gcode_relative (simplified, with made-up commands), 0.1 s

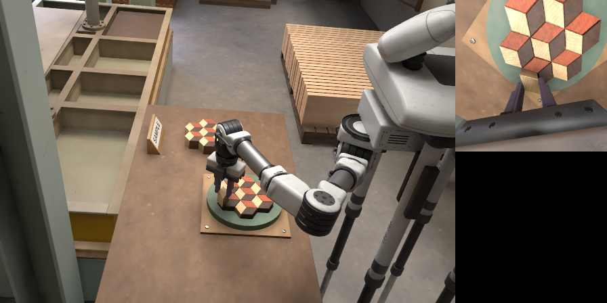R 625 20 85, 0 1 -100, -88 48 0, 30. Base. Camera 683 1073 1020, -4 -80 -59, -100 -1 9

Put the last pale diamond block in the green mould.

G91 G1 X-1.3 Y0.6 Z-2.6 A0.0 B0.0 C0.0 S0.2
